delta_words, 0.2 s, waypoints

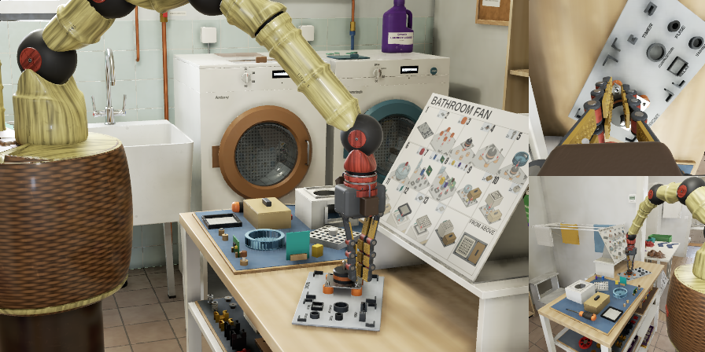R 191 554 1453, 1 100 0, -92 1 -38, 13. Base. Camera 616, 0 24 97, 100 0 0

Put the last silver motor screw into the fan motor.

R left 11 up 32 away 8 tipaway 0
